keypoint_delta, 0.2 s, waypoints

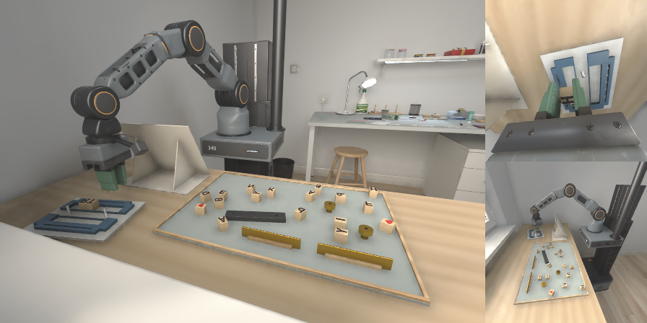R -315 226 508, 1 100 0, -17 0 -99, 23. Base. Camera 312, 0 33 94, 100 1 0

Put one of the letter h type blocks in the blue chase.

R470511500494501476502500521 B500500500
